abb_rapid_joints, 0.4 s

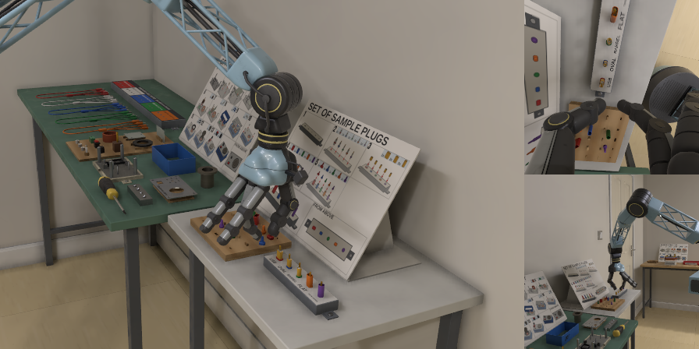R joints -35 57 -53 101 52 54 120, 724 -22 87, -5 -4 -100, -94 -34 6, 18, tips 0 -22 176, 30 122 159, 0 20 179, -30 125 157. Torso joints 527. Camera 367 -1213 676, 26 90 -36, 96 -27 3
MoveAbsJ [-35.1,56.6,-52.7,100.7,51.7,54.2,120.0], vmax, fine, tool0;
g_MoveTo 18.3;
Set_thumb [0.0,-21.8,175.5];
Set_index [30.3,122.4,159.1];
Set_middle [0.0,19.8,178.6];
Set_ring [-30.3,124.6,157.1];
Set_torso [527.5];

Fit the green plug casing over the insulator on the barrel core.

MoveAbsJ [-43.9,54.0,-50.9,105.4,50.7,51.2,119.7], vmax, fine, tool0;
g_MoveTo 18.5;
Set_thumb [0.0,-21.5,175.5];
Set_index [30.3,125.6,155.9];
Set_middle [0.0,20.5,178.7];
Set_ring [-30.3,124.6,157.3];
